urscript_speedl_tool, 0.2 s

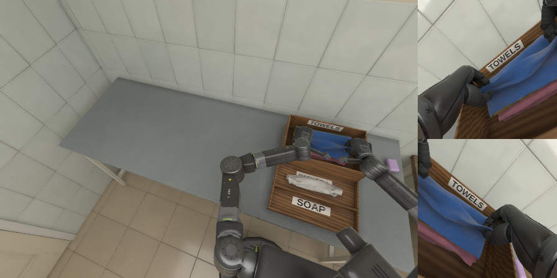R 619 908 488, 10 92 37, 24 -38 89, 2, tips 16 42 123, 21 60 126, 4 59 125, -13 54 122, -28 55 109. L 424 908 556, 17 93 34, -40 38 -83, 6, tips 16 -41 122, 21 -62 126, 4 -62 125, -13 -56 121, -28 -58 109. Base. Camera 1010, -6 84 54, 100 7 0

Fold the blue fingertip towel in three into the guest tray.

speedl(in_tool([0.000, -0.017, -0.006, 0.11, 0.01, 0.00]), a=5) # right
rq_move(255) # right
set_thumb([-0.004, -0.074, 0.021]) # right
set_index([0.003, 0.048, 0.011]) # right
set_middle([-0.001, 0.035, 0.009]) # right
set_ring([0.000, 0.021, -0.002]) # right
set_little([0.000, 0.035, 0.000]) # right
speedl(in_tool([0.001, 0.018, -0.004, -0.09, 0.01, -0.01]), a=5) # left
rq_move(248) # left
set_thumb([-0.005, 0.074, 0.022]) # left
set_index([0.002, -0.043, 0.013]) # left
set_middle([0.001, -0.025, 0.006]) # left
set_ring([0.000, -0.031, 0.000]) # left
set_little([0.000, -0.028, 0.000]) # left
set_base([0.000, 0.000, 0.00])
